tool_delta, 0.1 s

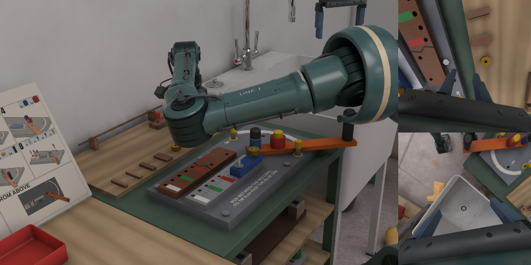R 375 317 1302, 0 100 0, -97 0 -26, 110. L -43 519 1123, 2 100 1, -43 0 90, 38. Base. Camera 581, -2 42 91, 100 5 0

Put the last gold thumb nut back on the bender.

R500500500 L520540506499501461500 B500500500
